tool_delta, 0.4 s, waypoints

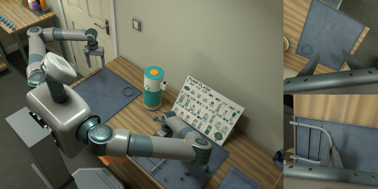R 144 1350 809, -10 99 -10, 68 14 72, 10. L -305 1137 1316, 1 100 0, -99 1 15, 90. Base. Camera 1393, 1 73 68, 100 -1 0

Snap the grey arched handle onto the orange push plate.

R538521351479519474490 L500500500 B500500500
